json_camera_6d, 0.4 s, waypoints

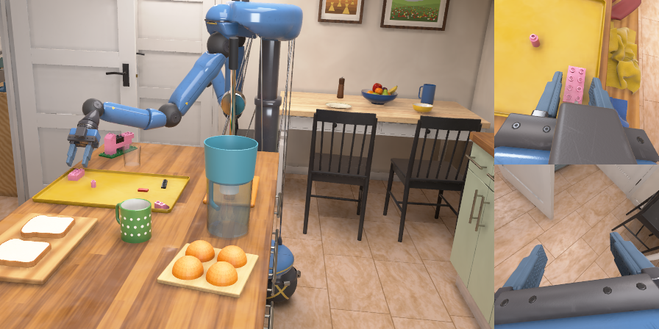R -276 -446 2877, -40 42 82, 63 -52 57, 94. L -573 -8 1663, -9 87 -49, -100 -7 5, 43. Base. Camera 599, 5 -95 -32
{"right": {"position": [-0.276, -0.446, 2.877], "rotation": [-0.665, -0.744, 0.060, 0.633, -0.519, 0.574], "gripper": 0.094}, "left": {"position": [-0.573, -0.008, 1.663], "rotation": [-0.014, -0.495, -0.869, -0.996, -0.068, 0.055], "gripper": 0.043}, "base": [0.000, 0.000, 0.000]}

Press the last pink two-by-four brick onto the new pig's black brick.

{"right": {"position": [-0.276, -0.446, 2.877], "rotation": [-0.665, -0.744, 0.061, 0.633, -0.519, 0.574], "gripper": 0.094}, "left": {"position": [-0.574, 0.007, 1.659], "rotation": [-0.014, -0.495, -0.869, -0.996, -0.070, 0.056], "gripper": 0.043}, "base": [0.000, 0.000, 0.000]}
